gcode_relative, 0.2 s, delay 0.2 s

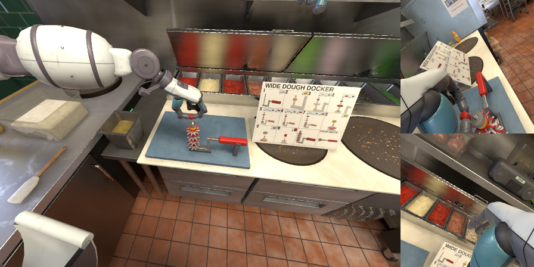R 682 -125 1462, 0 0 -100, 100 0 0, 119, tips 21 -14 152, 30 130 154, 6 130 155. L 574 163 1111, 4 -7 -100, -33 94 -8, 4, tips 24 -40 133, 28 -72 135, 9 -56 79. Base. Head 14 48. Camera 154 20 1503, 65 17 -74, 25 -97 0

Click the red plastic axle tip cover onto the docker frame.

T2 G91 G1 X-4.1 Y-0.9 Z0.6 A0.0 B0.0 C0.0 S0.0
